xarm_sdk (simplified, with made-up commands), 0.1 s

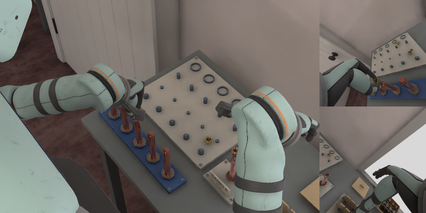R 449 -131 269, 0 0 -100, 100 0 0, 81, tips 13 -10 103, 18 89 104, 3 90 105. L 348 201 134, 0 0 -100, -86 -51 0, 6, tips 13 -25 104, 13 -51 106, 5 -37 56. Base. Camera 2 -404 998, 35 52 -78, 80 -61 -4
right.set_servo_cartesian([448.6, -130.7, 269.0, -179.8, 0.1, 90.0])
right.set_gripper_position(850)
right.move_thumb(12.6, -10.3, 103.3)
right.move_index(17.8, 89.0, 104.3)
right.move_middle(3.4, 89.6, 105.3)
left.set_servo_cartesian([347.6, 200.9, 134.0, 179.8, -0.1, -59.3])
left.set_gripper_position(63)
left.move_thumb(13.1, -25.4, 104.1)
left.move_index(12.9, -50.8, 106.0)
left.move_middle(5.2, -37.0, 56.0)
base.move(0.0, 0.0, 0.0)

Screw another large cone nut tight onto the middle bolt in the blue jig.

right.set_servo_cartesian([448.6, -130.7, 268.9, -179.9, 0.1, 90.0])
left.set_servo_cartesian([347.7, 201.0, 133.9, 179.9, -0.1, -59.3])
left.set_gripper_position(0)
left.move_thumb(13.5, -31.1, 102.7)
left.move_index(13.4, -44.7, 104.3)
left.move_middle(5.1, -36.9, 56.5)
base.move(-0.1, 0.0, 0.0)
